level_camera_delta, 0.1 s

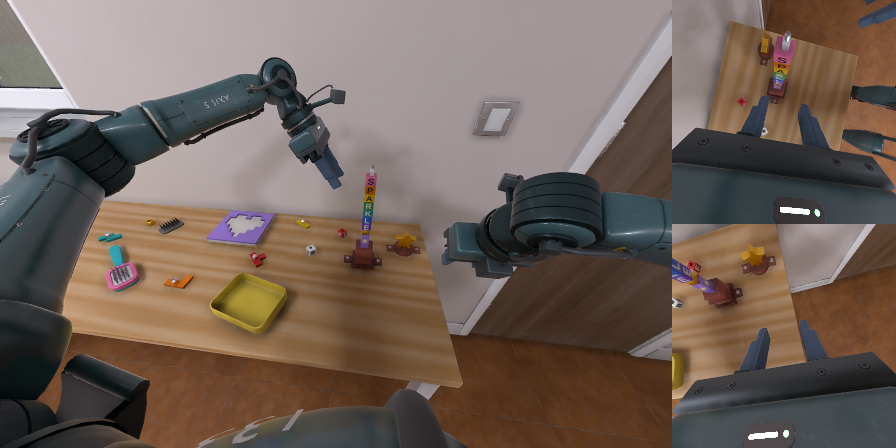R 231 303 286, 9 86 50, 99 -2 -15, 42. L 1 222 459, 52 85 -5, -12 2 -99, 42. Base. Head 16 38. Camera 497, 0 61 79, 100 0 0

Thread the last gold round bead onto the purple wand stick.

R500500500 L500500500500500500500 B500501501
